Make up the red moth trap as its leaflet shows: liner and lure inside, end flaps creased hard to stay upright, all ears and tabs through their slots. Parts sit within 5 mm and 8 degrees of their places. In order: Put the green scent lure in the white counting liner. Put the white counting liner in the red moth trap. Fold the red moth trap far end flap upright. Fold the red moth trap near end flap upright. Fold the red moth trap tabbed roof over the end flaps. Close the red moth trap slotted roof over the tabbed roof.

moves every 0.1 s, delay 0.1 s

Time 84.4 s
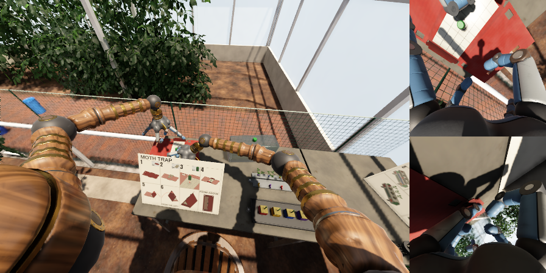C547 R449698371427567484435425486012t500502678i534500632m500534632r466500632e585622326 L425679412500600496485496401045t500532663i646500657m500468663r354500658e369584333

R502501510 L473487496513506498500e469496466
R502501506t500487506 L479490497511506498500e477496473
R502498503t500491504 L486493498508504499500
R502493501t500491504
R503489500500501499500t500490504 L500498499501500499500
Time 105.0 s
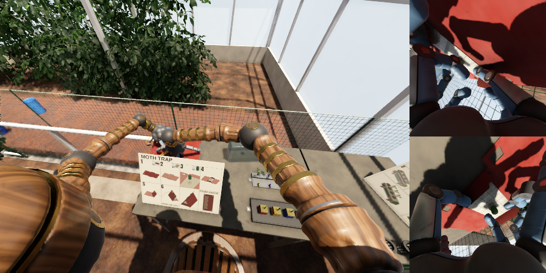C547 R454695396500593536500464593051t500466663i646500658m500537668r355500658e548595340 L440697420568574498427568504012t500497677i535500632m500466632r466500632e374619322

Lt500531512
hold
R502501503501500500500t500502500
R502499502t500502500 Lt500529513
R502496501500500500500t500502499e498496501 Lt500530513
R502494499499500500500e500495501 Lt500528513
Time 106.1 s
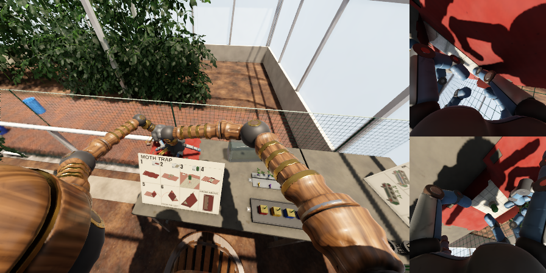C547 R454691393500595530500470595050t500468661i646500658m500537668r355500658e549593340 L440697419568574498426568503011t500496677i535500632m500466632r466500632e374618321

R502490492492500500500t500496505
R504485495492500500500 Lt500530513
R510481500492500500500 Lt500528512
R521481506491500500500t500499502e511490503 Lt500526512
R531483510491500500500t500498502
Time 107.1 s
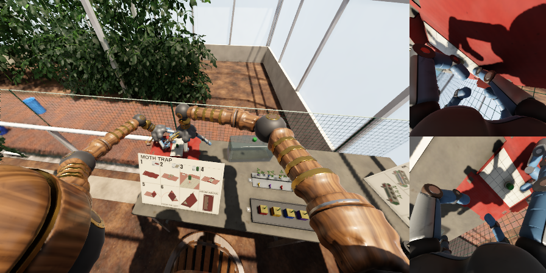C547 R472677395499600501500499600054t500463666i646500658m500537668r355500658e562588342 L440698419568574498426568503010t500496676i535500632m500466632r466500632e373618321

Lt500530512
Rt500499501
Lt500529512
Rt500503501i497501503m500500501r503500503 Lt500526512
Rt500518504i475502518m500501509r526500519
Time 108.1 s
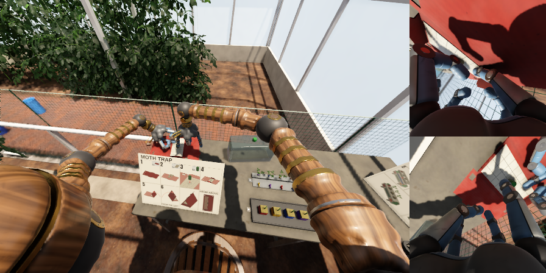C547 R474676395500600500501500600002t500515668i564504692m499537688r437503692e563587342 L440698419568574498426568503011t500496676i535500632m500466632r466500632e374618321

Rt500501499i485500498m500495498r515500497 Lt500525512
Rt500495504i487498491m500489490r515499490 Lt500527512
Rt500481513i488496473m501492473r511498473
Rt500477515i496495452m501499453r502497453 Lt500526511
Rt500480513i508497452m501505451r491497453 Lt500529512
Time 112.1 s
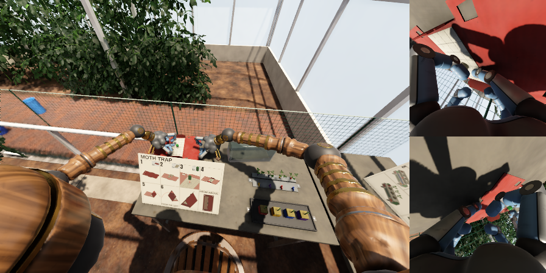C547 R493697402443579523427438530014t500501678i534500632m500534632r466500632e611607324 L439699411557578526429562467006t500492673i535500632m500466632r466500632e358620299

R498501499t500498501 Lt500510507
R497500499t500497502 Lt500512507
R496499499t500496502 Lt500514508
R496499499 Lt500518510
R495499498t500496502 Lt500517509
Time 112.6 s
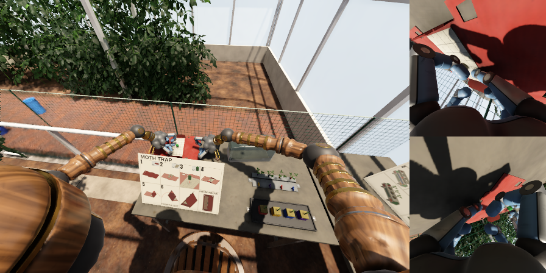C547 R492698402443579523427438530013t500502678i534500632m500534632r466500632e610608325 L439699411556579526429562467005t500491673i535500632m500466632r466500632e358620299

R495498498501500501500 Lt500518510
R496496497501500502500t500497502
R496493497501500503500e502500499 Lt500520510
R497491497501500503500t500501500 Lt500518509
R498488498501500504500 Lt500520510
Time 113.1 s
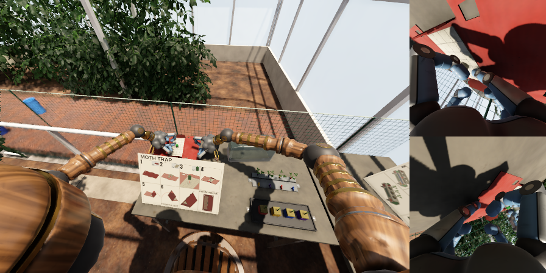C547 R491696401441577524428437529019t500496681i534500632m500534632r466500632e611607325 L439698411556578526429562467007t500492675i535500632m500466632r466500632e358620299

R497484498502500505500 Lt500523511
R495481498502500504500t500502499 Lt500524512
R492480499501500503500t500502499 Lt500524511
R489480499e498493504 Lt500527512
R487481499500499502500t500504498e496491506 Lt500527512
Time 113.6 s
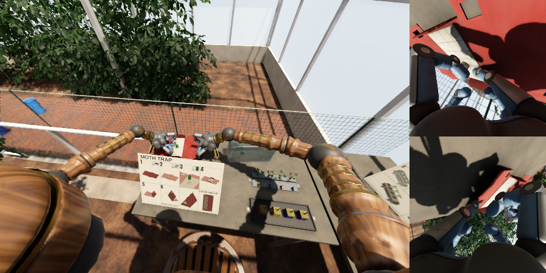C547 R489687401437573527432432528020t500494682i534500632m500534632r466500632e614607323 L439698411556578526429562467009t500495675i535500632m500466632r466500632e358620299

R485483499500499502500t500504497
R483485499500500502500t500504497 Lt500526512
R482486499501500502500t500504497 Lt500527512
R482488499501500502500
R481490499501500503500t500502498 Lt500528513
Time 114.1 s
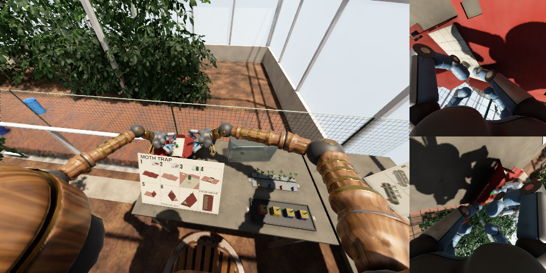C547 R482678401435571527434430527013t500502677i534500632m500534632r466500632e612603326 L439698411556578526429562467010t500496676i535500632m500466632r466500632e358620300

R481492499501500504500t500501499
R481494500502500504500t500501500e490505503 Lt500529513
R481495500503500505500t500500501e490506502 Lt500531513
R481498499502500505500e490510500 Lt500532513
R481500499502500505500t500497502e489512500
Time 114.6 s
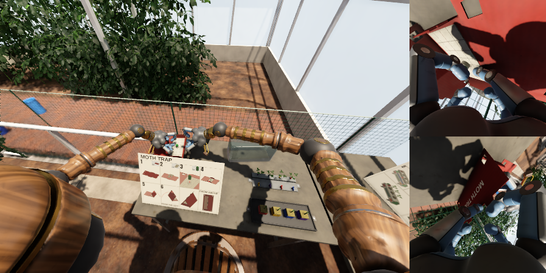C547 R471674401430566528439425525010t500505676i534500632m500534632r466500632e607605328 L439697411557578526429562467011t500496676i535500632m500466632r466500632e358620300

R481502499503500506500t500496503e488513500 Lt500532514
R481503499503500506500t500495503e489514498 Lt500532514
R484505499502500505500t500496502
R486505499502500504500t500497501 L500509498t500530512
R488504499501500503500 Lt500531512
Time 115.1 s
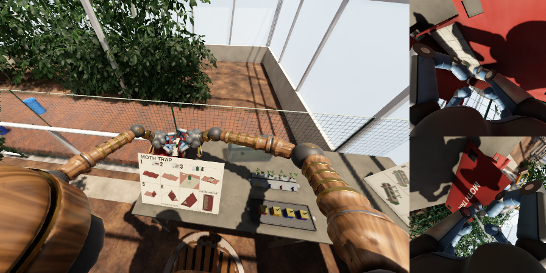C547 R460676401424558531446418522014t500500679i534500632m500534632r466500632e601612328 L439697412557578526429562467012t500497677i535500632m500466632r466500632e358620300

R492504499501501502500t500498501
R493503499501501502500 Lt500528513
R493503499501500502500t500499501
R495503500 Lt500526513
R495503499501500501500t500501500 Lt500523512m500499501
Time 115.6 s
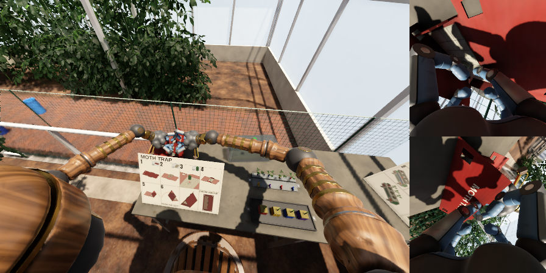C547 R455678401422554532450416520016t500498679i534500632m500534632r466500632e597616327 L439697412557578526429562467011t500497676i535500632m500466631r466500632e358620300

Lt500526512
R496501500500500501500 Lt500529512
R497500500t500498501
Lt500531513m501497502
Rt500497501 Lt500530513
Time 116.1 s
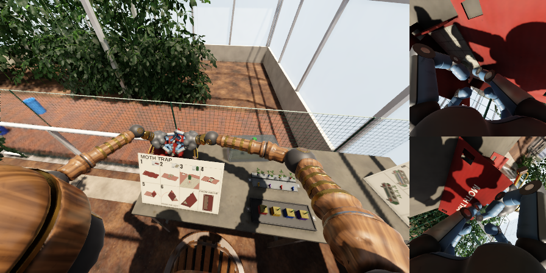C547 R454678401421553532451415520014t500500679i534500632m500534632r466500632e597617326 L439698412557578526430563467009t500496676i535500632m500467631r466500632e358620299

R498500499 Lt500529513
R500499499500500499500t500498500 Lt500530513
R502498499500501499500 Lm501497503
R504497498499502499500 L503506498t500531513
R505496498 L504503498
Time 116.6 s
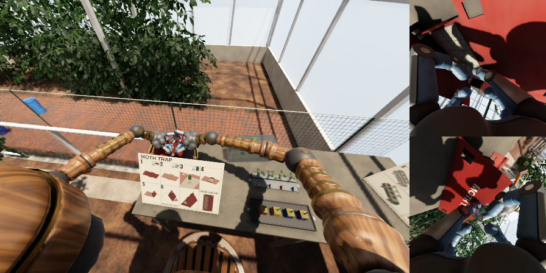C547 R455678401422554533450416520016t500498679i534500632m500534632r466500632e597617326 L439697412557578526430563467011t500496676i535500632m500465632r466500632e358620299

R504496499500500499500t500501500 L504499499t500531512
R503497499500500499500t500502500 L505495500t500530511m500499500
L506491500
L505487499t500524509
L501485499t500516506m500501499e497490506
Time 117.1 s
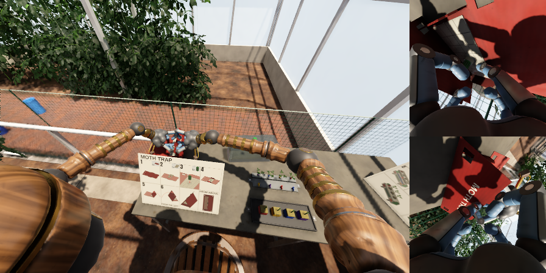C547 R456677401423555533449417522015t500499679i534500632m500534632r466500632e599617325 L441693412556578526429562467028t500512683i535500632m500464633r466500632e358618300

L492484498500502501500e495489503
L482484496500504500500t500502501e494491498
L470485495500506500500t500484495m500501499e493492494
L462488493500507500500t500479493e493493493
L459492492500507500500t500481493e493494492
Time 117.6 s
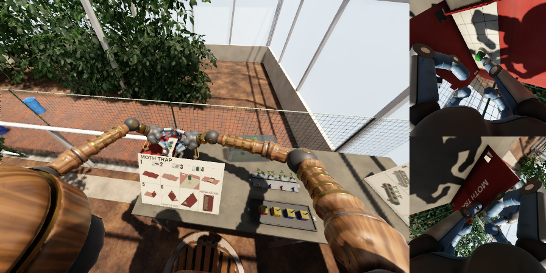C547 R457677400423555533449417522015t500500679i534500632m500534632r466500632e599617325 L433686410557579523427561471039t500524688i535500632m500465633r466500632e354613298

L457495492500506500500t500486494e494495493
L456498491500506500500t500492496
L455501490500506500500
L457502491499506500500e499498500
L460502491499506501500e499495503
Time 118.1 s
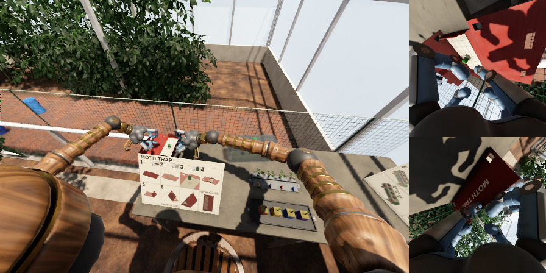C547 R457677400423555533449417522015t500500679i534500632m500534632r466500632e599617325 L409684406560578516424562480015t500500679i535500632m500465632r466500632e350611292

L469501493500504501500e499496503
L481500495500502500500e500498504
L491500497
L498499499500501501500
hold
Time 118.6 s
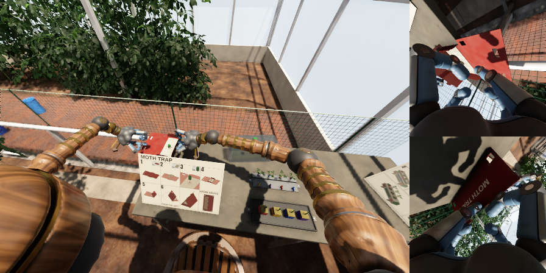C547 R457677400423555533449417522015t500500679i534500632m500534632r466500632e599617325 L394685402561578512423562485015t500500679i535500632m500465632r466500632e349609291

hold
R505499496500501499500 L508502501500501499500
R510499493499502498500 L516504504500502497500
R515499490498504497500 L527507507501504496500
R520499488497505496500e512502493 L536510510501505495500e518513523
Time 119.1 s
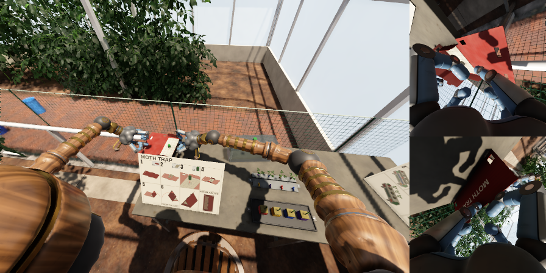C547 R459677399425557534448418523015t500500679i534500632m500534632r466500632e601618324 L398686404563577510424563487015t500500679i535500632m500465632r466500632e351611293

R523498487497505495500 L539512511501505494500e521513526
R524498487497505494500 L537512511501505494500e523514525
R522499486497505495500 L528511508501504495500e520512521
R522499486497505495500 L519511504501502497500
R521499487498504495500 L510511502
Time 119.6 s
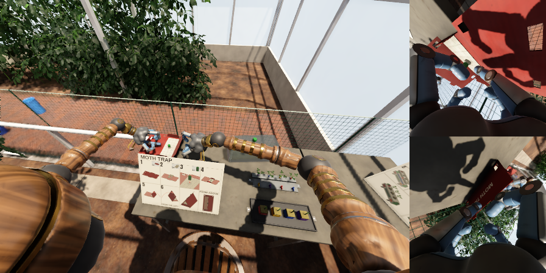C547 R471677393434565538444424533015t500500679i534500632m500534632r466500632e610620318 L416693410571570504430571495015t500500679i535500632m500465632r466500632e360618304

R518499488498504496500 L506511500500500500500
R512499492498503497500 L504509500
R506499496499501498500 L504506499
L506503497
L510502495t500505503
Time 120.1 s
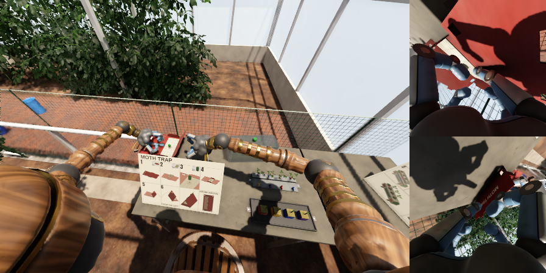C547 R479677389441570539441429539015t500500679i534500632m500534632r466500632e615621315 L420698411572569504431572496011t500496677i535500632m500465632r466500632e364621307

L514501493
L517500492t500507504
L518500492t500508504e500502499
L518501492t500509505e500501500
L518501492t500510505
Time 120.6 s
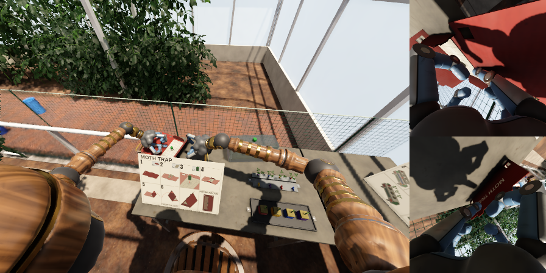C547 R479677389441571539441429539015t500500679i534500632m500534632r466500632e615620315 L427698408572569504431572496010t500495676i535500632m500465632r466500632e363622304

L519501491t500511506
L518501491
L517501492t500512506
L515501493t500512506
L512500494t500513506
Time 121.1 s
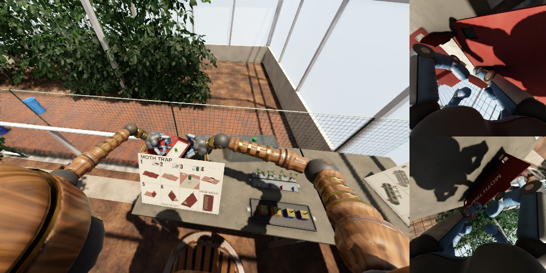C547 R479677389441571539441429539015t500500679i534500632m500534632r466500632e615620315 L435698405572569505431572496012t500497677i535500632m500465632r466500632e363624302

L508497496
L505493497t500512506e499495504
L503487496e496492503
L503483495t500507504
L507482492500497501500t500498499
